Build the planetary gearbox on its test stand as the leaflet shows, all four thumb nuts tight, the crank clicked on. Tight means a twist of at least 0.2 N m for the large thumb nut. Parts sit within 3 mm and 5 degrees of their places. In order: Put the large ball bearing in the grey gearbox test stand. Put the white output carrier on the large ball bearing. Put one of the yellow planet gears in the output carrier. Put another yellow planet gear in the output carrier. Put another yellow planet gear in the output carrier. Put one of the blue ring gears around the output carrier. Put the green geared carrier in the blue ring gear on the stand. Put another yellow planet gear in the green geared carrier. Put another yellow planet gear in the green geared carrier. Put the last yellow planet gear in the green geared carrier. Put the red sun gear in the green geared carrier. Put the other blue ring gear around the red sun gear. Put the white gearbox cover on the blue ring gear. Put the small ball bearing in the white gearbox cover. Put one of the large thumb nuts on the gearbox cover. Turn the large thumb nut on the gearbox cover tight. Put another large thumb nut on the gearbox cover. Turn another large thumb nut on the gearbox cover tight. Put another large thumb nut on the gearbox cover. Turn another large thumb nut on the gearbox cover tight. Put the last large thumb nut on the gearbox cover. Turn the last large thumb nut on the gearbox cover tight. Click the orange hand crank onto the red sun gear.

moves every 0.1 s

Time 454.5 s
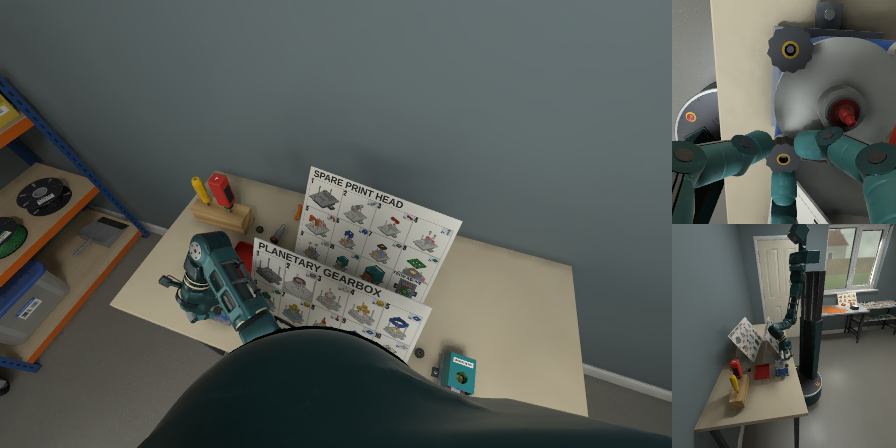C556 R425691314500600500571500570019t500482652i515509652m484509652e477639274

Rt500522487i473484480m529483479
Rt500525486i470483477m532481476
Rt500526485i468482476m533481475
hold
hold
R500498500
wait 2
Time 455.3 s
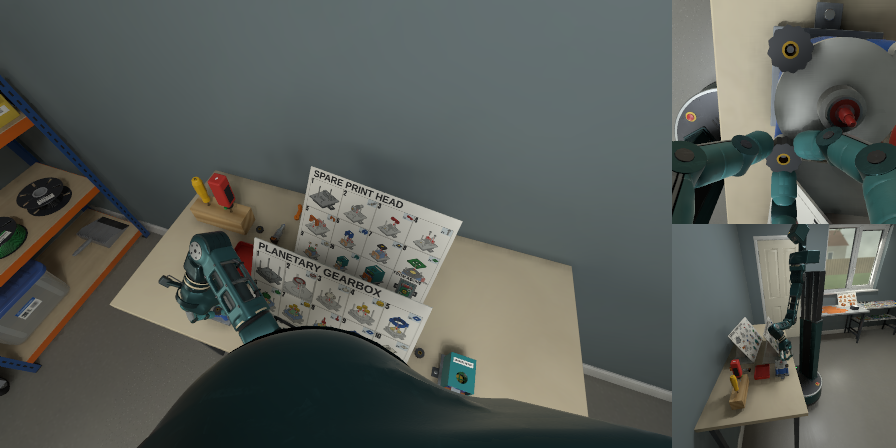C556 R425691314500600500571500570019t500482652i515508652m484509652e477639274

R500498500500512500500
R500498500500524500500
R500498499500530500500t500523487i471484479m531482478
R500498499500528500500t500518491i477487485m525485484
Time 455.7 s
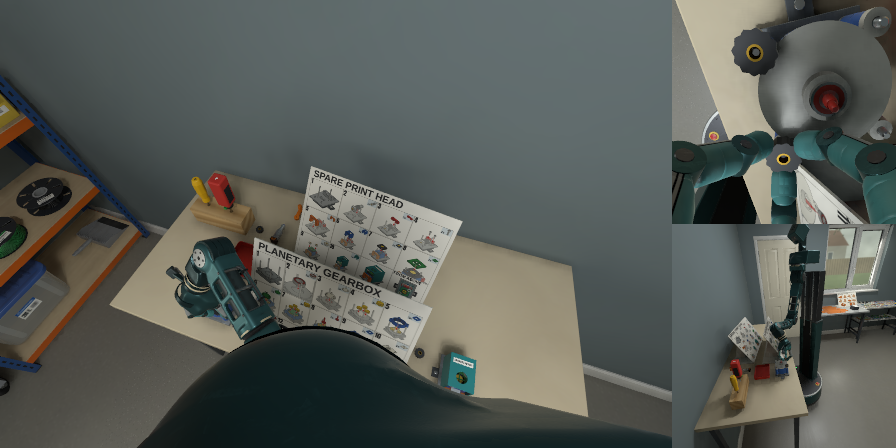C556 R425691314500600500588500548019t500482652i515508652m484509652e480641271

R500498499501518500500t500521489i474485482m527484481
R500498499501507501500t500523487i471484479m530482478
Rt500526485i468482476m533481475
hold
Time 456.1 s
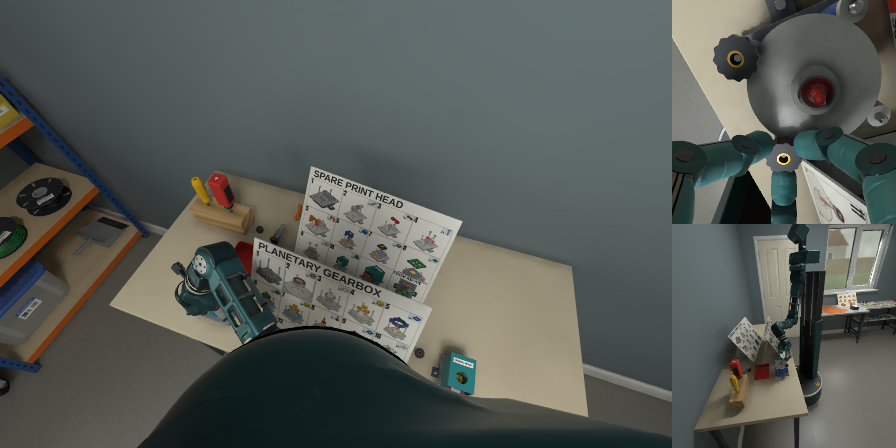C556 R425691314500600500594500534019t500482652i515508652m484509652e482642268

R500498499500502500500
R500498499500512500500
R500498499500524500500
R500498499500529500500
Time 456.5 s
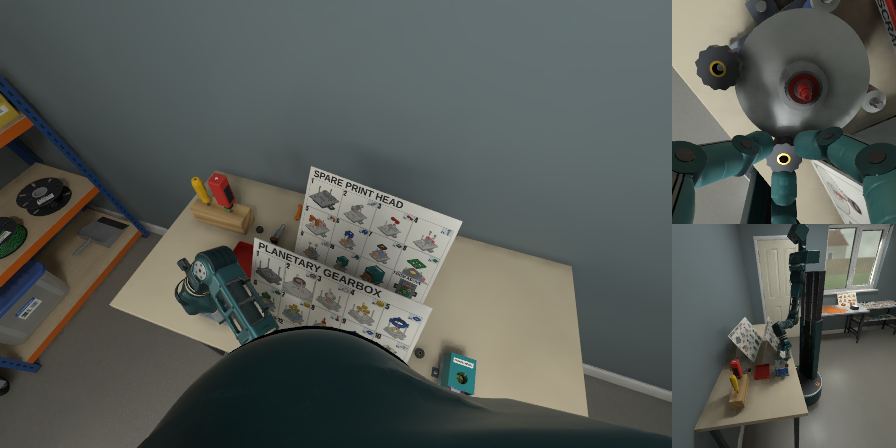C556 R425691314500600500599500512019t500483652i515508652m484509652e483643266

R500498499500528500500
R500498499500519500500
hold
hold
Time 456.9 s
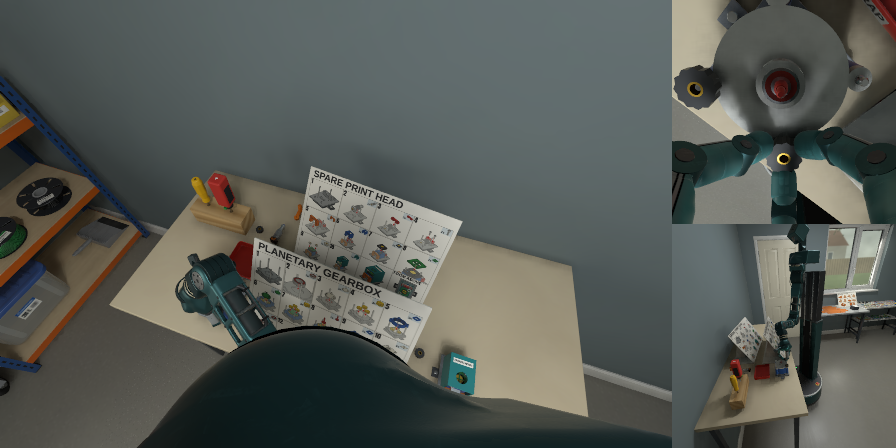C556 R425691314500600500600500491019t500483652i515509652m484509652e485644262

hold
R500498499500512500500
R500498499500525500500
R500498499500530500500
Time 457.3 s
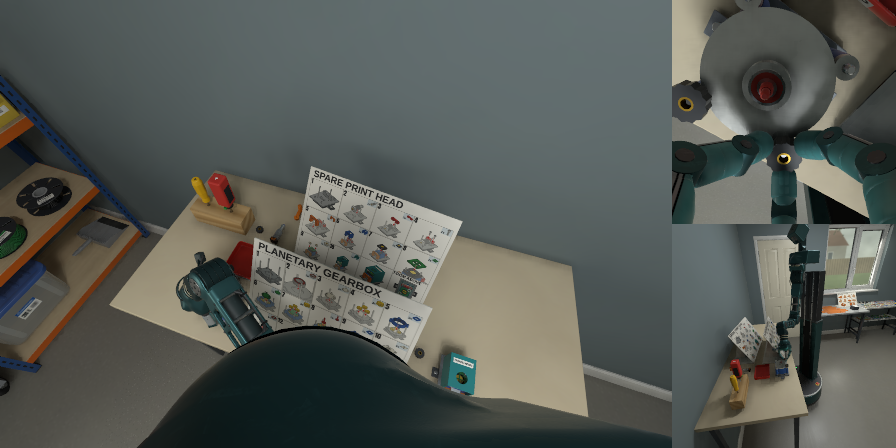C556 R425691314500600499597500475019t500482652i515509652m484509652e485644261

R499498499501529500500
R499498499501519500500
hold
R499498500500502500500
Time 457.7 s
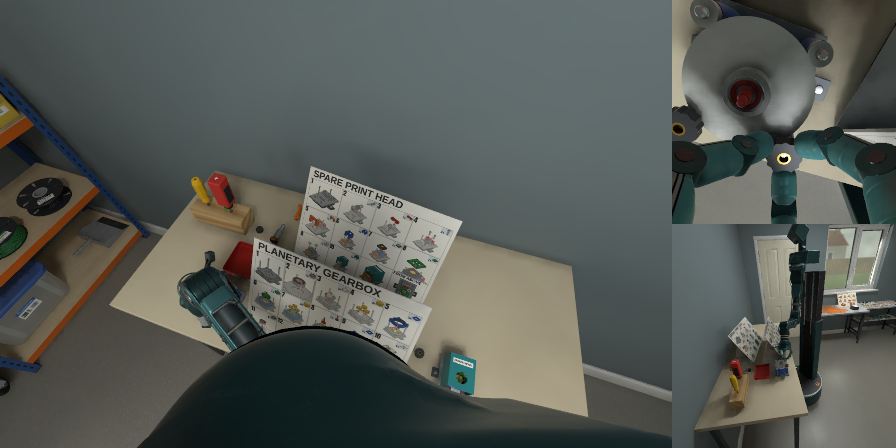C556 R425691314500600500587500450019t500482652i515509652m484509652e486645258

hold
Rt500520490i475486483m526485483
Rt500507497i491495495m510494495
Rt500499500i501500500m499500500
Rt500499500
Rt500498500i501501500m499501500
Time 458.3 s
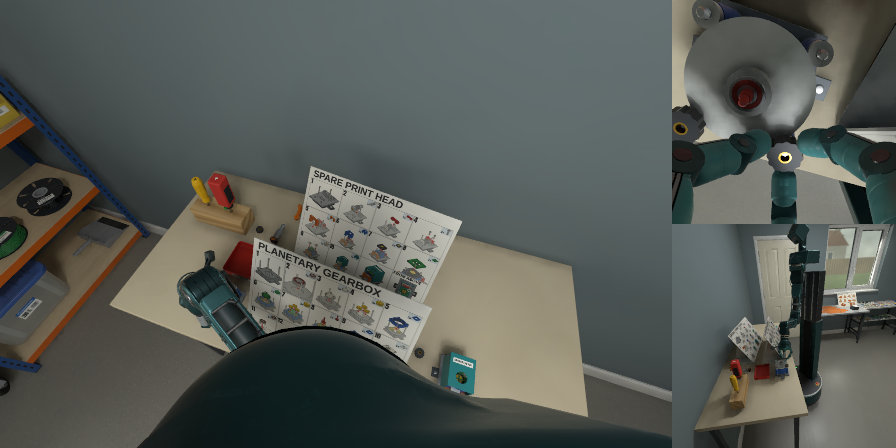C556 R425691314500600500586500449024t500481652i517510653m482511653e485645259

Rt500498499i501500499m499501499
Rt500496500i504502499m497502499
Ri504502499m497502499
Rt500497501
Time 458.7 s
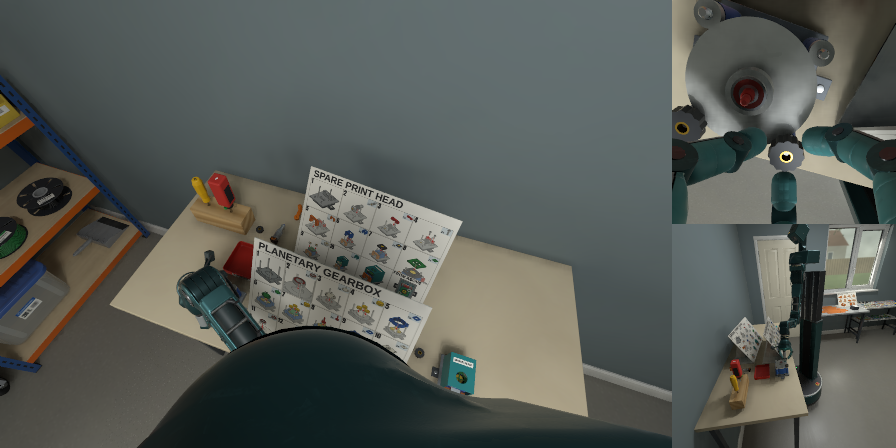C556 R425690314500600500586500449031t500477652i521512652m479512652e486645259

Rm499501500
R501500500500497500500
R501500499500482500500t500499500
R501500499500465500500
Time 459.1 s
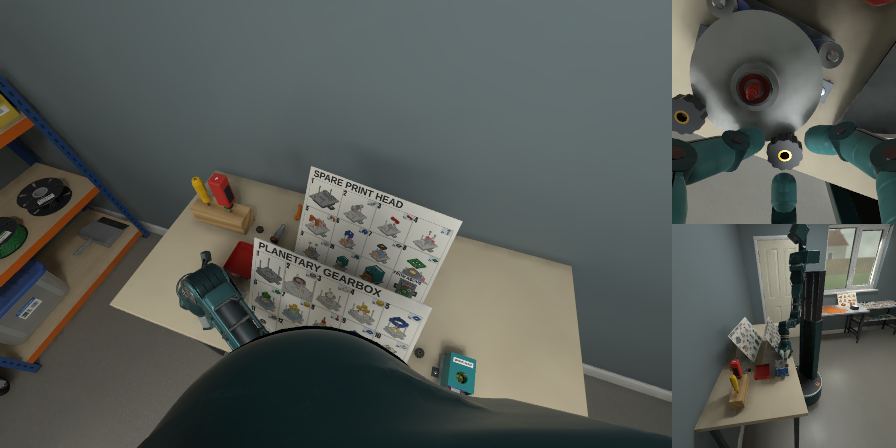C556 R425690314500600500594500465033t500476653i522513652m479512652e486645260

R500500501500457500500
R499500501500455500500
R500500501500455500500
R500500501499455500500
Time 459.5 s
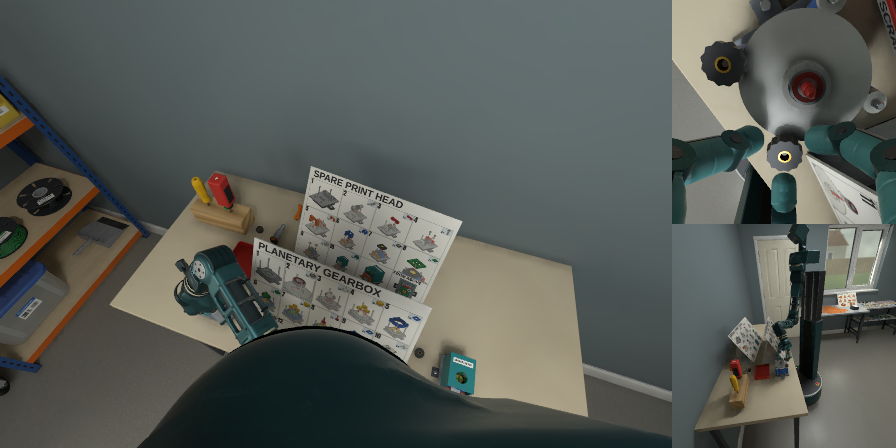C556 R425691314500600501598500521033t500475653i522513652m479512652e483643266

R500500501499455500500
R500499500500458500500
R500499500500473500500
hold
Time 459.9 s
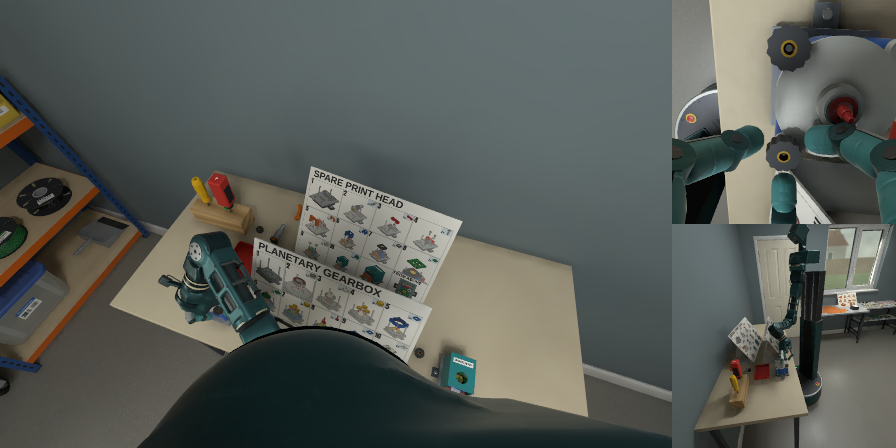C556 R425690314500600500571500570033t500475653i522513652m479512652e478639274

hold
hold
hold
hold
R499501500
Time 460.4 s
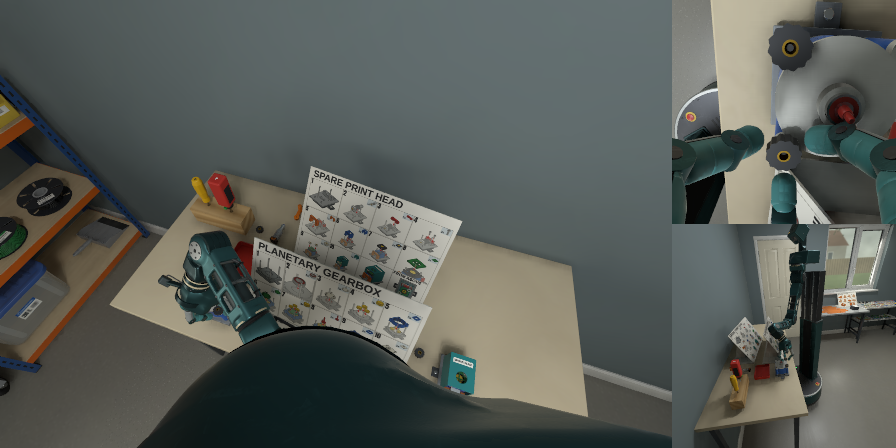C556 R425690314500600500571500570033t500475653i522513652m479512652e477639274

hold
R500501500
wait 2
Rt500503500i499499501m502499501
Rt500505500i497498501m503498501
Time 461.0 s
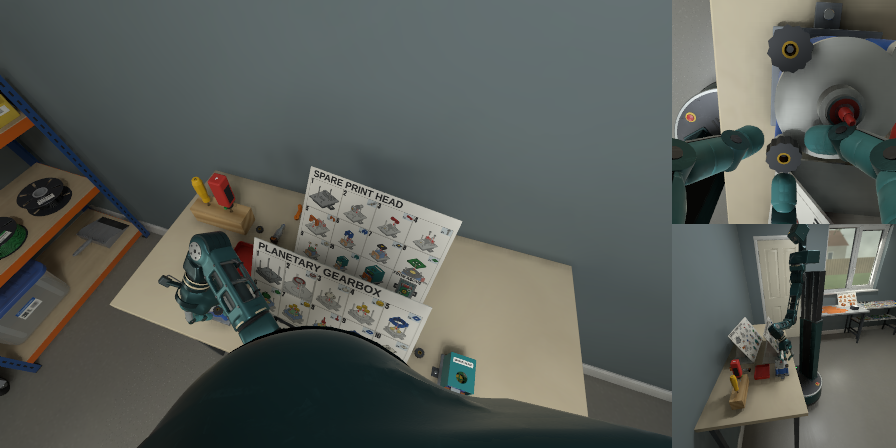C556 R425691314500600500572500570033t500476653i522513652m479512652e477639274

Rt500505500i496498500m504498500
Rt500505500i495497500m505497500
Rt500505500i495497500m505497500
Rt500501500i495497500m501500500
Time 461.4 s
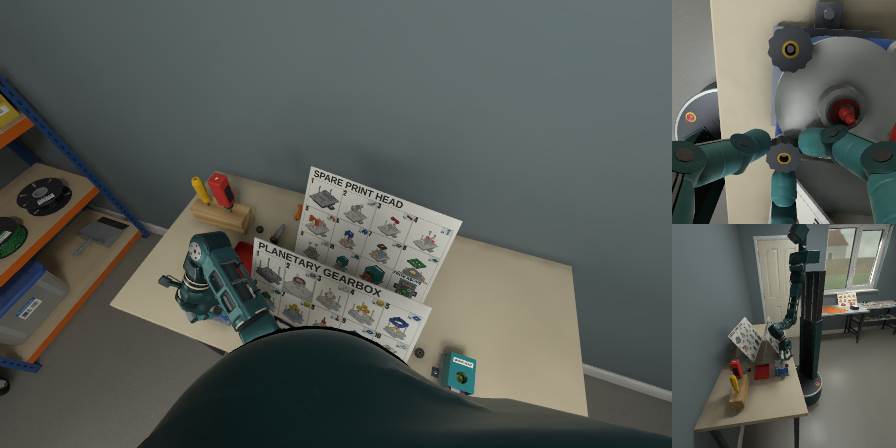C556 R425691314500600500572500570023t500481653i517510653m482510653e477639274

Ri498499499
Rt500511495i487492493m515491492
Rt500520490i478487486m525485485
Rt500521489i476486484m526485483
hold
Rt500521488i475486483m526485482
Rt500524487i473484481m529483480
Rt500526485i470483478m532481477
Rt500527484i469482476m533481475
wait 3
R500498500
hold
hold
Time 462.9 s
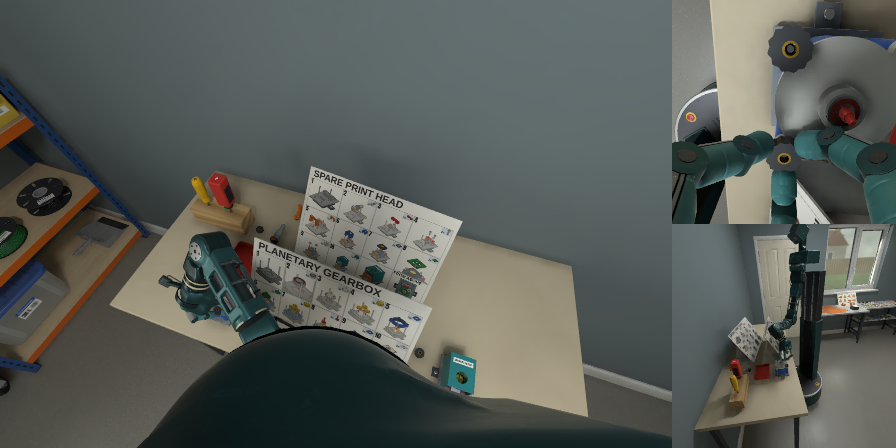C556 R425691314500600500572500570019t500483652i515509652m484509652e477639274

R500498500500511500500
R500498500500524500500
R500498500500530500500t500524486i471483479m530482478
R500498500500528501500t500526485i470483478m531481477
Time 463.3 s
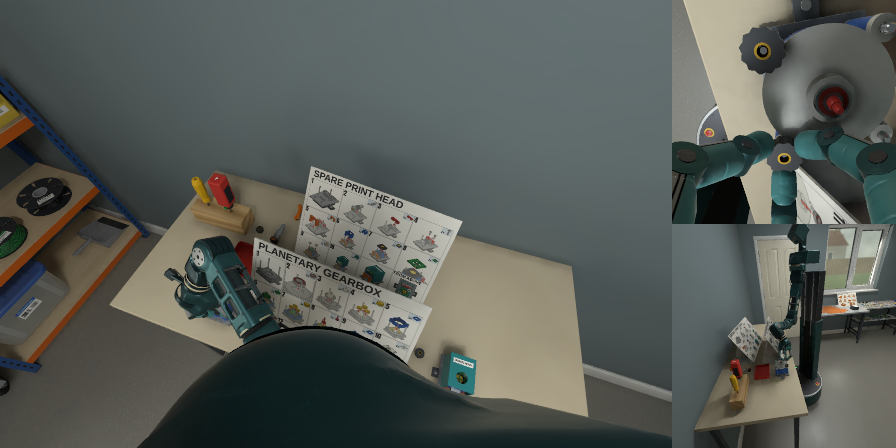C556 R425691314501600500588500548019t500483652i515509652m484509652e480641270

R500498500500518501500t500527484i469482476m533480475
Rm533480475
R500498500501502500500m533480475
hold
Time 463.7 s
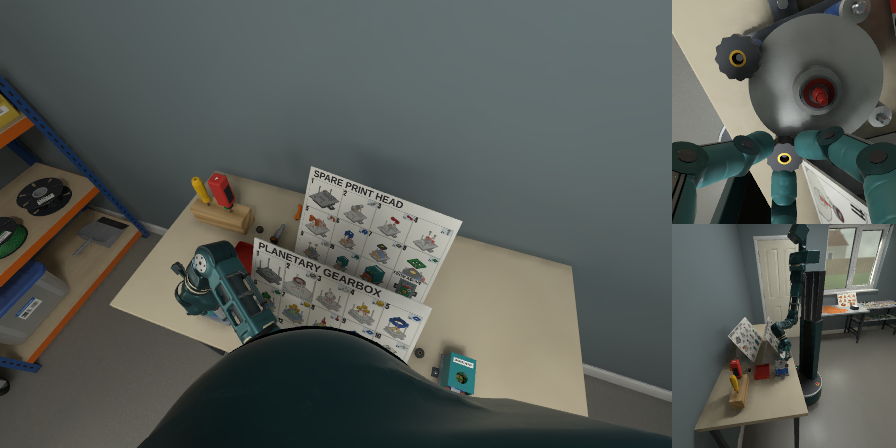C556 R425691314500600500594500534018t500483652i515509652m484509652e481642268

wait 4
R500497500
hold
hold
R500497500500513500500
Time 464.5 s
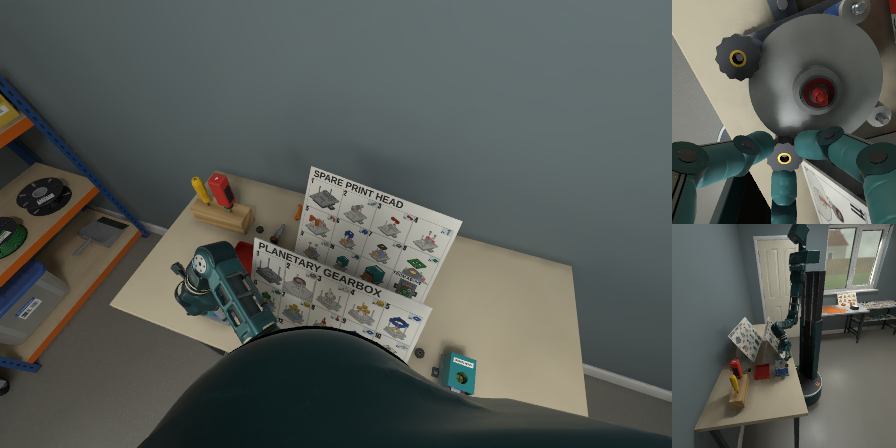C556 R425691314500600500594500533018t500483652i515509652m484509652e482642268

R500497500500526500500
R500497500500531500500
R500498500500529500500
R500497500501519500500
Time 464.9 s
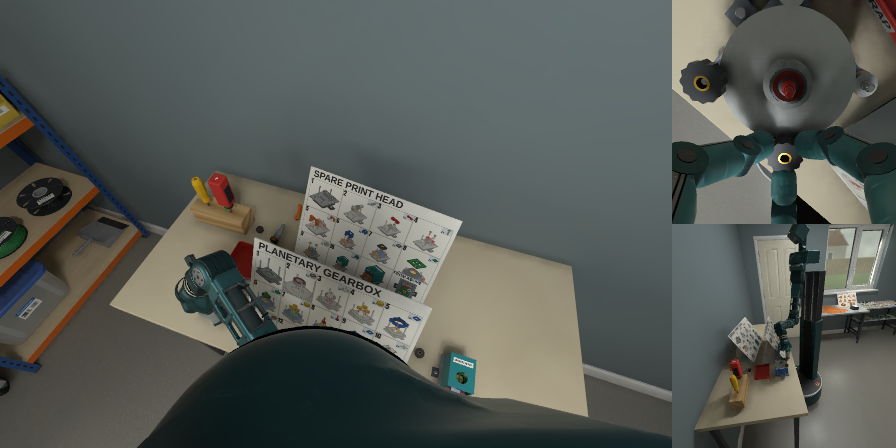C556 R425691314500600499600500498019t500483652i515509652m484509652e484643264

R500497500501509500500
hold
hold
R500498500500513500500
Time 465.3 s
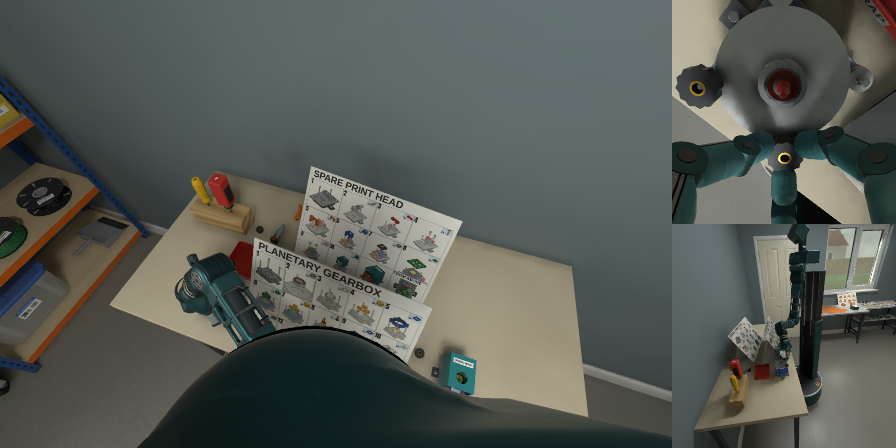C556 R425691314500600500600500492019t500483652i515509652m484509652e484644263

R500498500500526500500
R500497500500531500500
R501498499501530500500
R502498498501520500500
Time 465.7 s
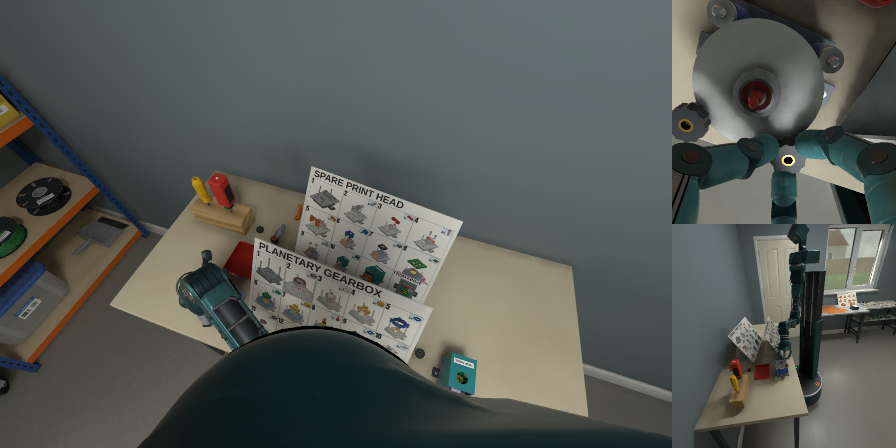C556 R425691315500600500590500456018t500487651i516509652m482510653e486644259

Rt500522486i468482475m535479473
Rt500520488i468482475
hold
Rt500514491i479488486m529483481
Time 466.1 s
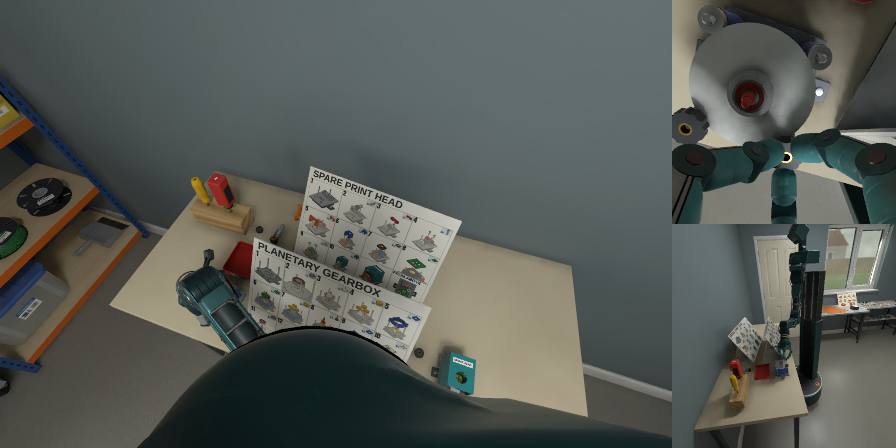C556 R424690315499600501586501449013t500491649i512507650m482510654e485645259

Rt500505497i492496496m510494495
Rt500500499i501500500m499500500
Rt500499500i501501500m499501500
Rt500498500i502501500m499501500
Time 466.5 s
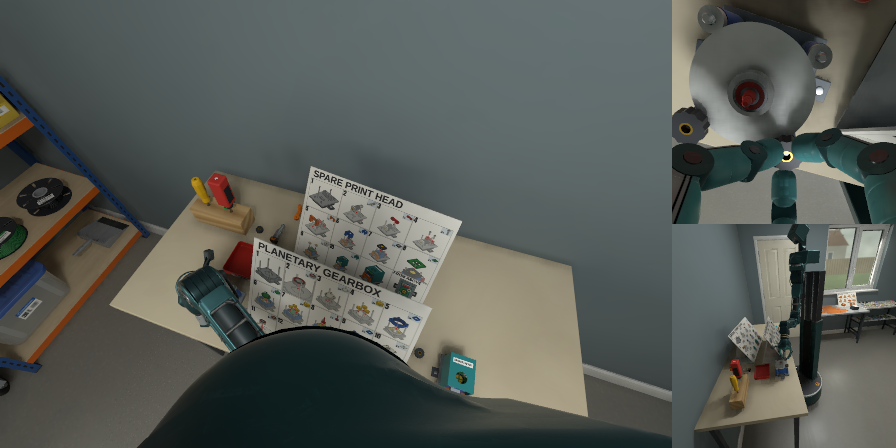C556 R424690315499600501586501449016t500490649i513508650m480511654e485645259

Rt500497500i503501500m498501500
Rt500492501i506504501m496503499
Rt500487503i509505502m497502499
Rt500485504i510506503m499501499
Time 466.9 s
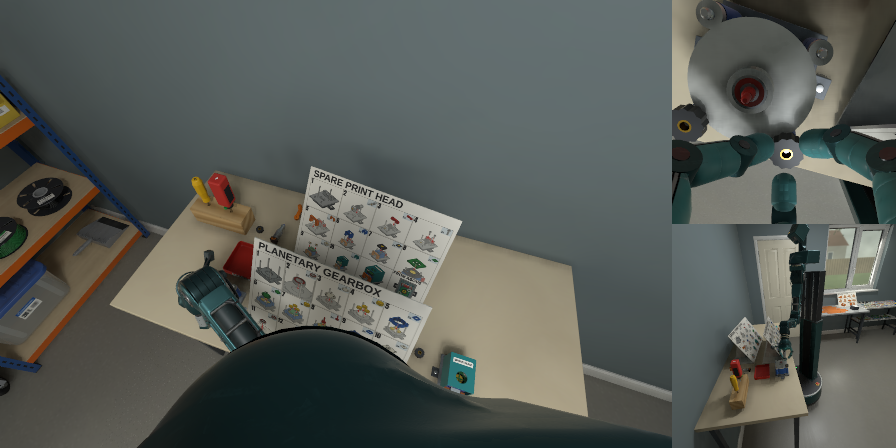C556 R425690314500600501586501449029t500481650i520511651m477513653e486645259

Rt500488503i506504502m501500499
R501500500t500496501i500500501
R501495500t500501500
R501488500
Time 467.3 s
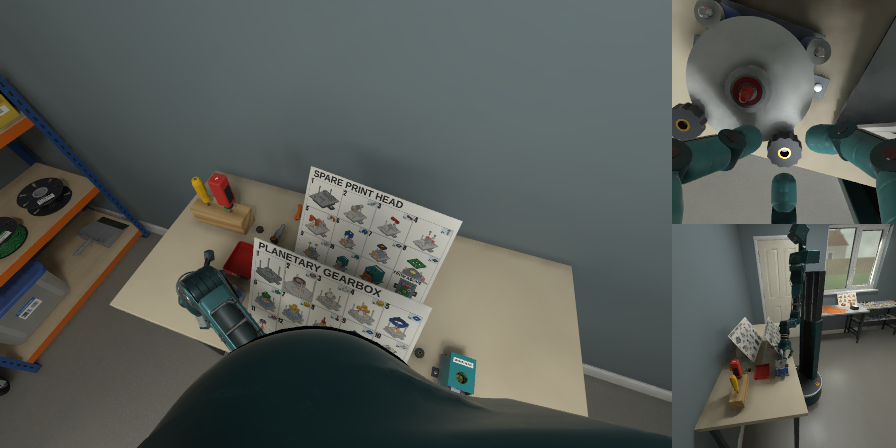C556 R425689314500600500586500449035t500474652i522513652m478513653e486645259

R500482500t500502500
R500480500
R499486500
hold
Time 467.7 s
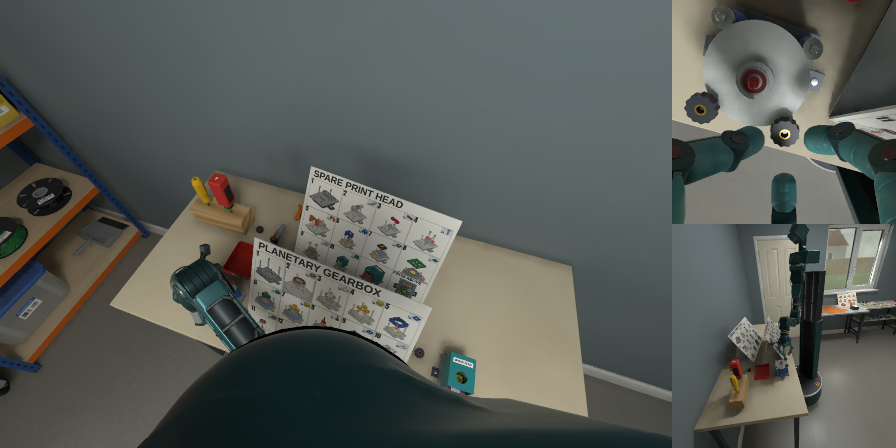C556 R425682314500600501586500449033t500476652i522512652m478513653e484644260

R500500500
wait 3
R500501500
R500502500
hold
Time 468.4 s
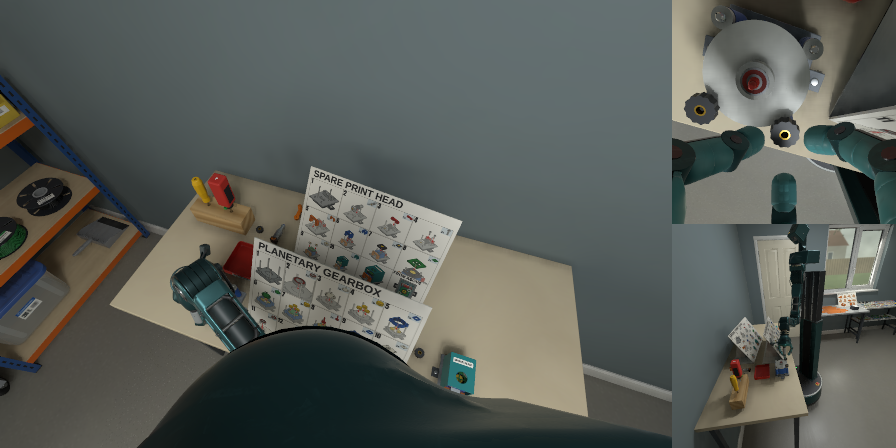C556 R425683314500600500586500449033t500476652i522512652m478513653e484644260

hold
hold
R499495505t500494500i505503500m495503500
R498489512500501501500t500488500i510506500m490506500
R499482520501501501500t500483500i514508500m486508500
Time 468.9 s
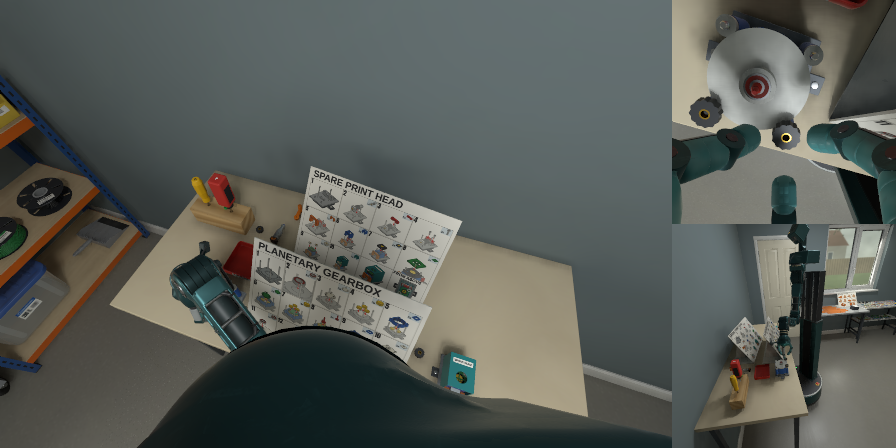C556 R425682316500600501586500449038t500473652i524514652m476514653e483644262

R500477527501501501500t500482500i516509500m484509500
R502470533502502502500t500482500i516510500m484509500
R504466538502503502500t500482500i517510500m484509500
R507463540502503503500t500482500i517510500m484509500
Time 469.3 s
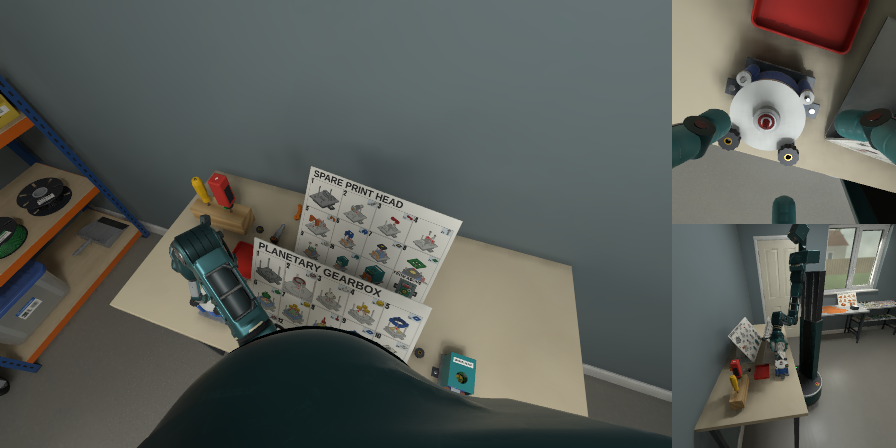C556 R425669330497600503584504446086t500448652i544526653m456526653e479640271

R511462539502503503500t500482500i517510500m484510500
R518463536502504502500t500483500i516509499m483510499
R524463533501505502500t500484500i515509499m484509499
R532465526501506503500t500490500
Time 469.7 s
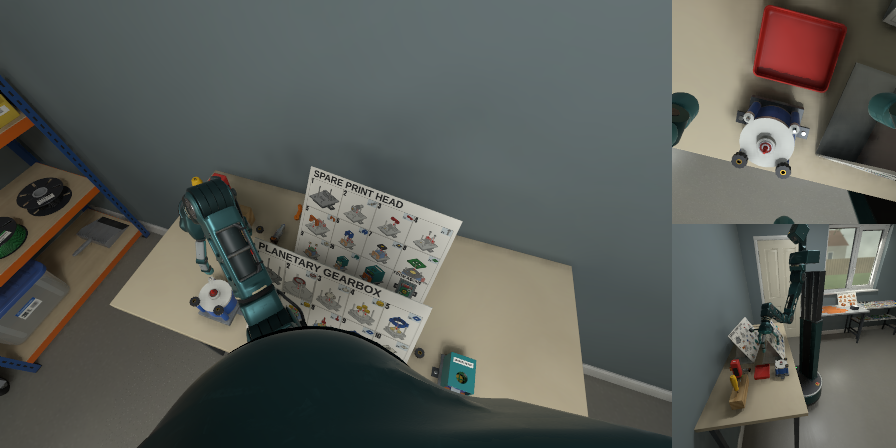C556 R432653345493600505581508442132t500425653i564537652m436537653e477634284

R538467520502507503500t500494500m495503500
R544471514502508502500
R547473509501509502500
R550479504501508502500
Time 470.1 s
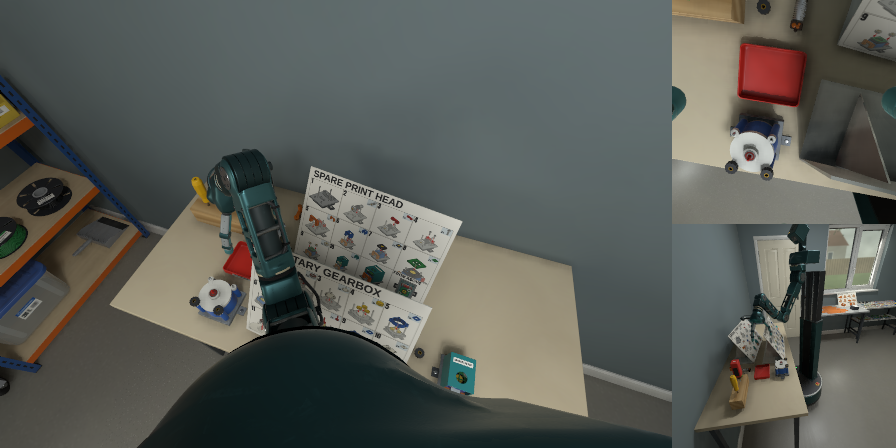C556 R449641352490599509573513433144t500419653i569540652m430540652e484632291

R553485502501508501500
R554490499501508500500
R554493496501508500500
R555496494501508500500
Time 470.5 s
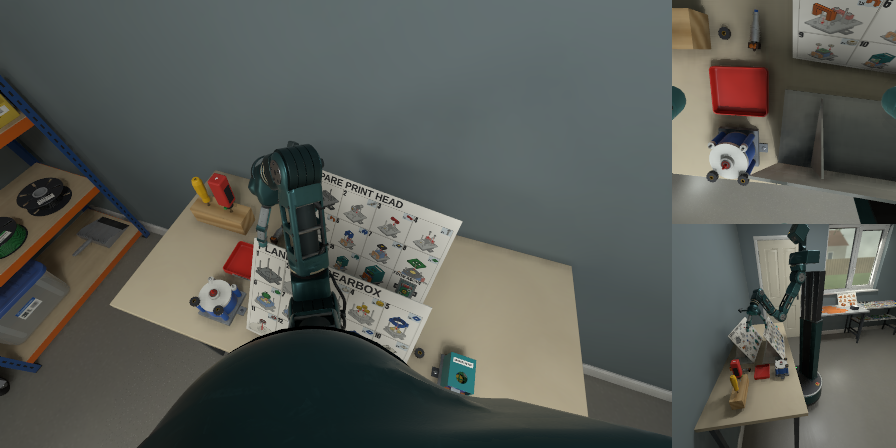C556 R472635352489599512565516426144t500419653i570540652m430540653e494633291

R555498494500508499500
R555500493500507499500
R554501492500507499500
R554502491500508499500
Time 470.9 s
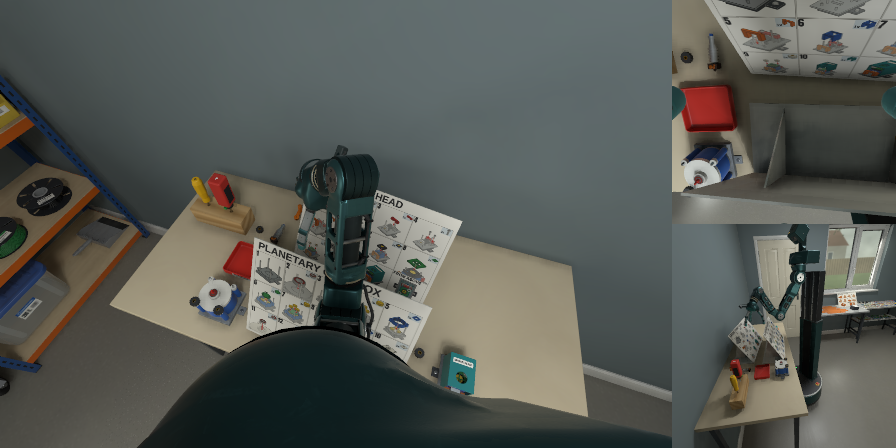C556 R495635349491599514557517419144t500419653i570540652m430540653e505635289

R554503490500508499500
R554505490500507499500
R554506489500507498500
R553507487500507498500
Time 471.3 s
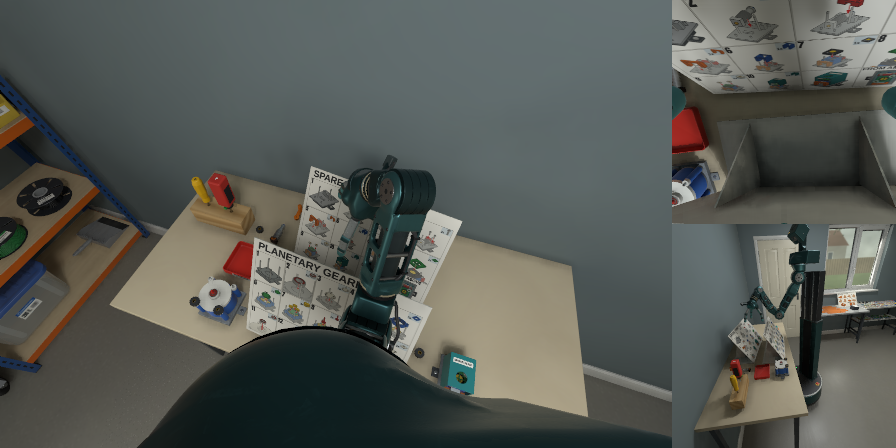C556 R518637345494599515548516414144t500419653i570540652m430540653e515636284

R552507486500507498500
R552509486500507498500
R552510485500507498500
R551512484500508497500
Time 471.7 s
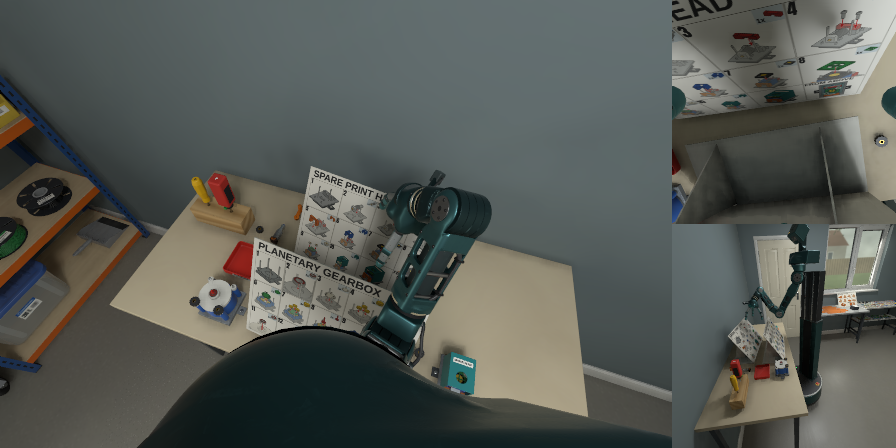C556 R540641339497599516539516409144t500419653i570540652m430540653e524636279

R550513483501507497500
R550514481500507497500
R548516480500507498500
R546519478500508498500
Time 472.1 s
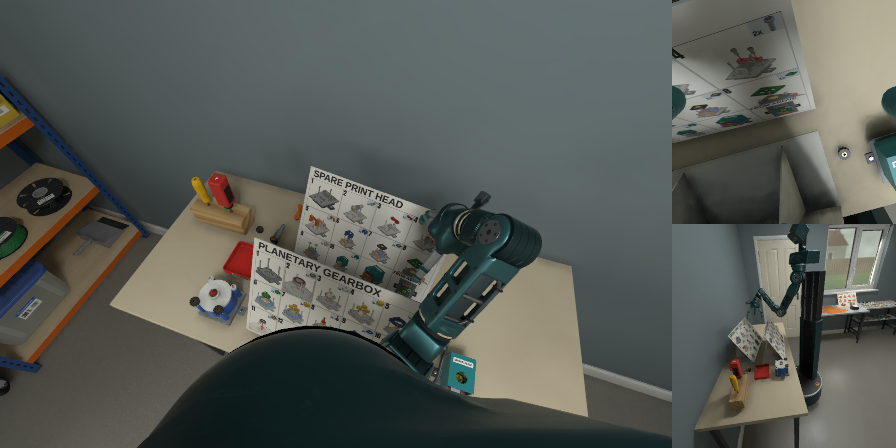C556 R559646333502599516531515406144t500419653i570540652m430540653e530637272

R543523476500507498500
R536529473499507498500
R526535471498507498500
R514542471497508499500
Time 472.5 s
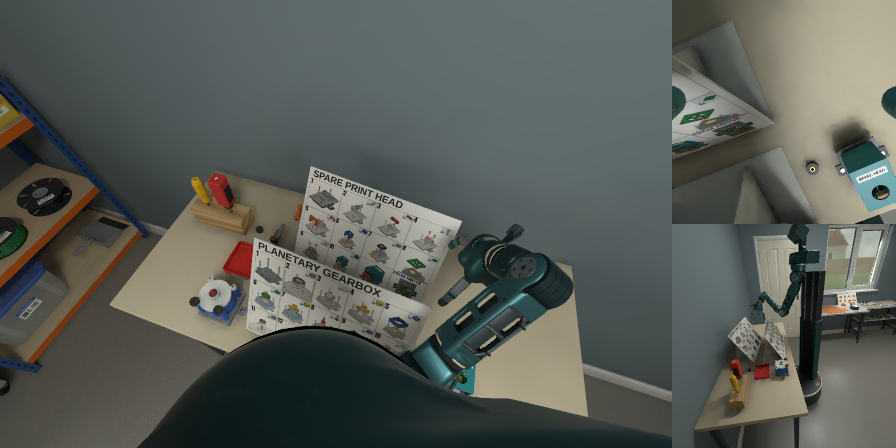C556 R577659321505599515520514403144t500419653i570540652m431540653e530639264

R504546473496507500500
R497549476496507500500
R493549478496507500500
R491545480496506500500
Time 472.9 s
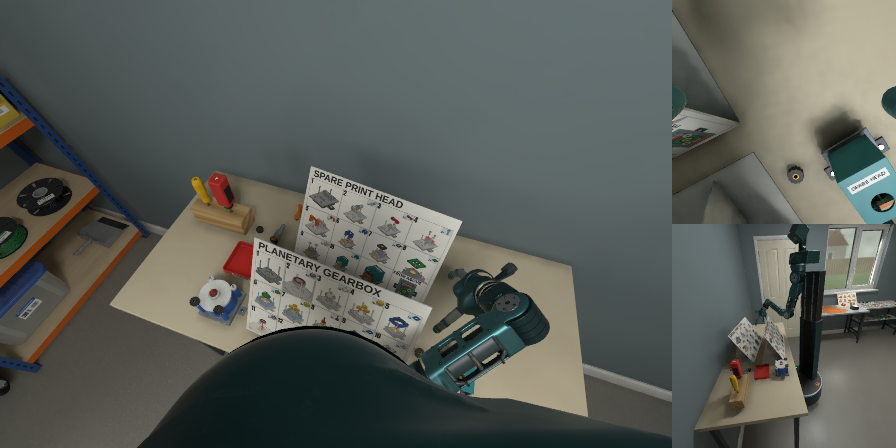C556 R578676311506599510511509401144t500419653i570540652m431540653e521644257

R491540482496505500500
R493529487498504499500
R494520492499503499500
R496513495499502500500
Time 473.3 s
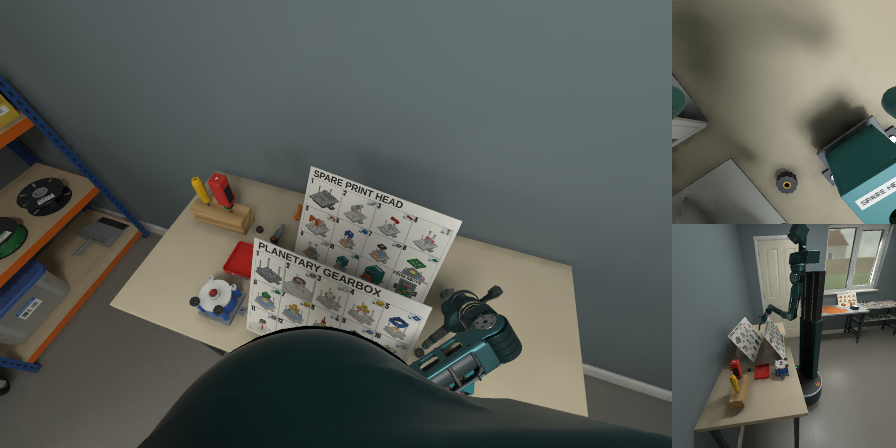C556 R574692304507600505504505400144t500419653i570540652m431540653e514646252

R497510496
R499505498
hold
hold
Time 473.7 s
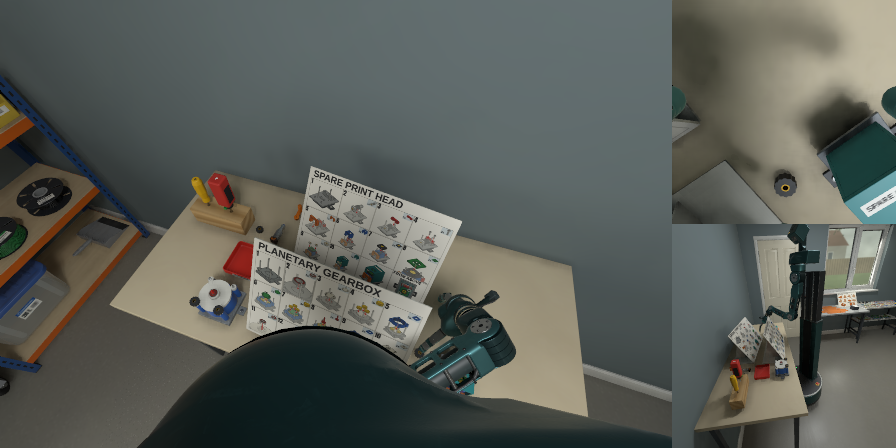C556 R574695303507600504503504400144t500419653i570540652m431540653e513646252

R501508500
R502517500
R502522500
R502520501
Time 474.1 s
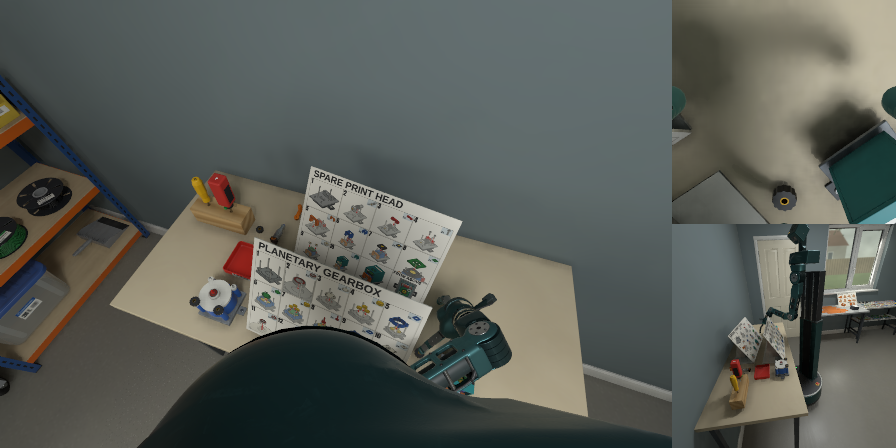C556 R574699303506600504503504400144t500419653i570540652m431540653e513646252

R502515501
R501510500
R500507500
R500506500
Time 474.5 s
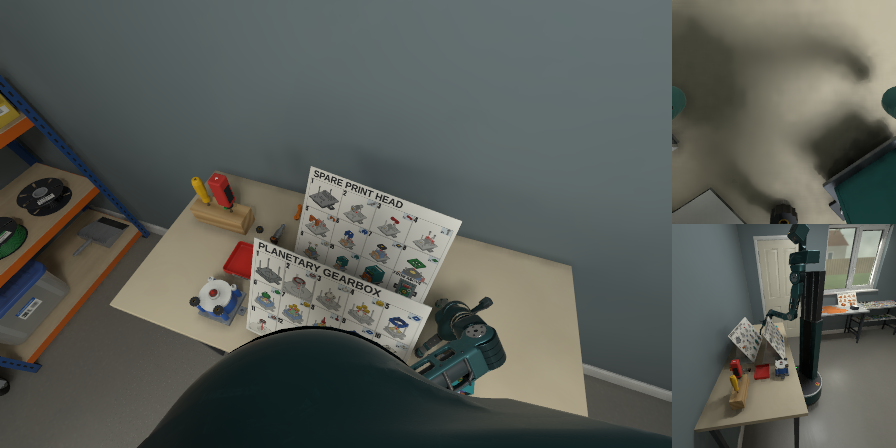C556 R575705303506600504503504400144t500419653i570540652m431540653e513646252

hold
hold
hold
hold
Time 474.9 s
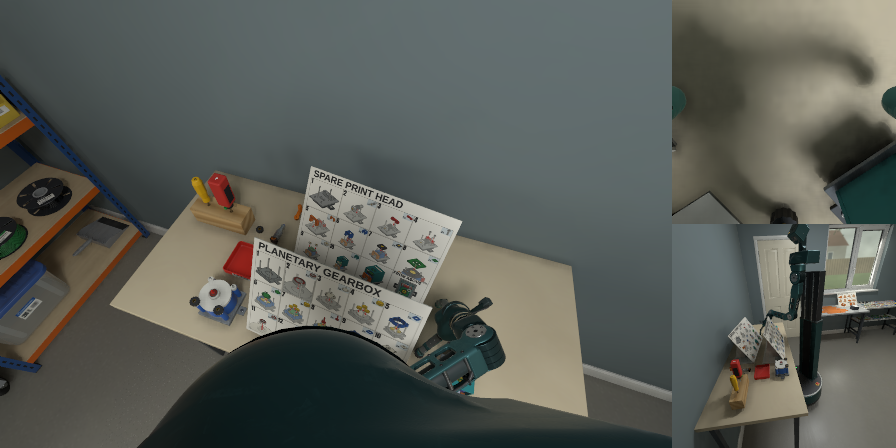C556 R575706303506600504503504400145t500419653i570540652m430540652e514646252

R505501505
R511501510
R515500512
R516500513m503498501
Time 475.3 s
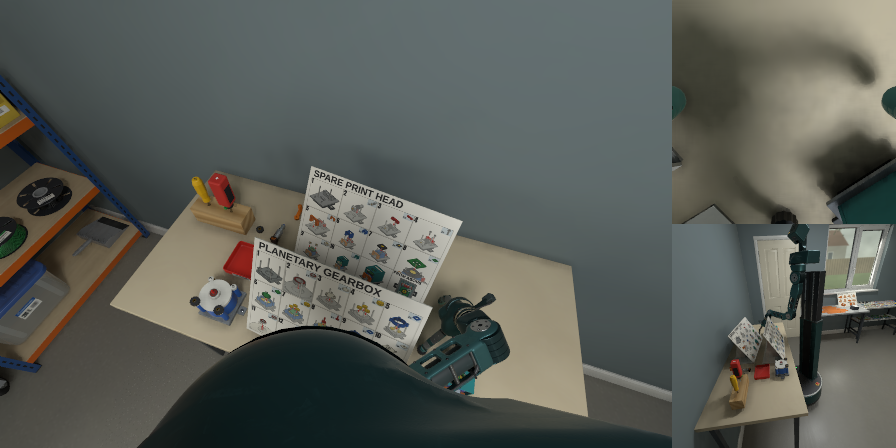C556 R578706307506600504503504400145t500419653i570540652m429541652e518645255

R515500513
R514500512
R514500512
R515500512
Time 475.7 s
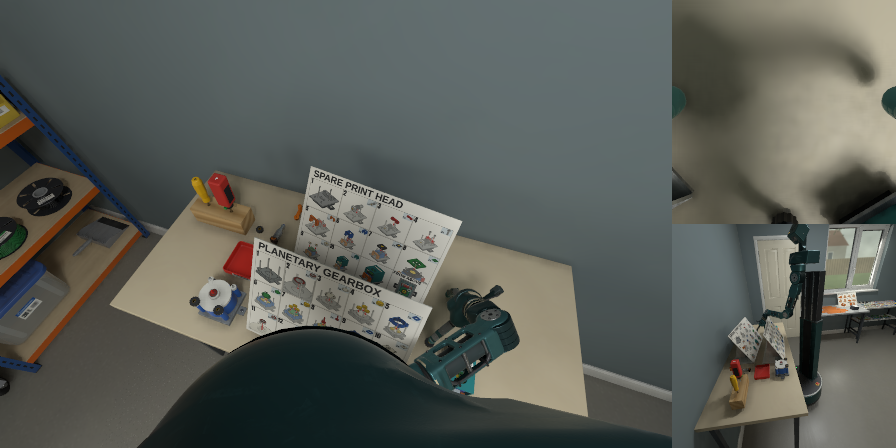C556 R584706311506600504503504400145t500419653i570540652m430541652e525642259

R515500512
R515501512m503498501
R514501512
R511500510
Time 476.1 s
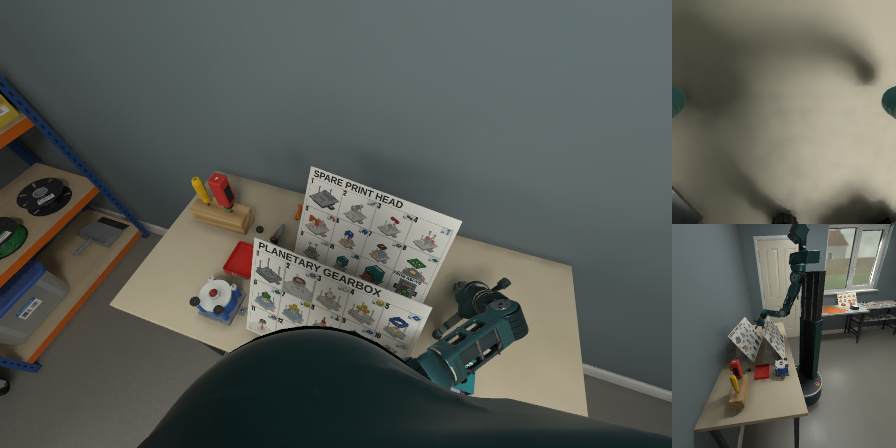C556 R590706316506600504503504400145t500419653i570540652m429541652e532639264

R507500506
hold
R500499500
R499497500
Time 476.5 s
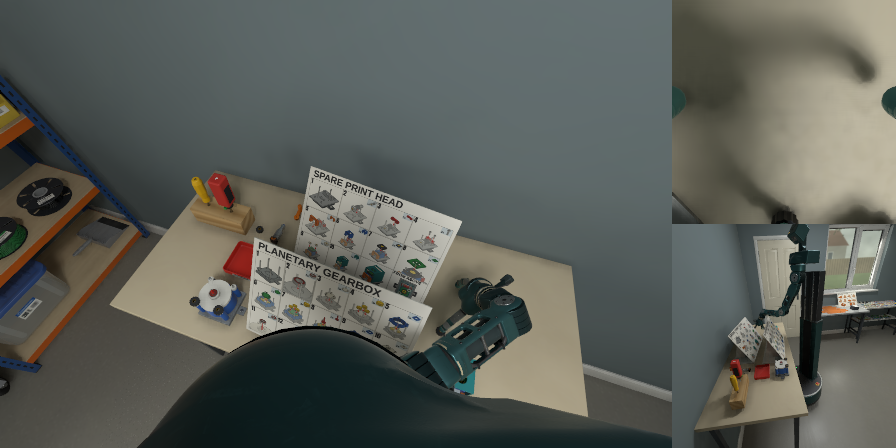C556 R592706318506600504503504400143t500419653i570540652m432539653e534637265

R499493499m500500501
R499489499m498501500
R499484499
R499482499
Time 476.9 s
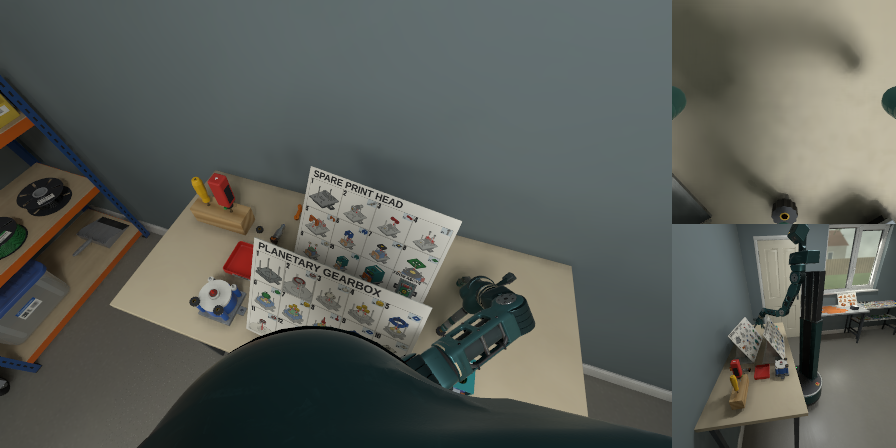C556 R592703318507600504503504400144t500419653i570540652m431540653e532638264

R499487500
hold
hold
hold
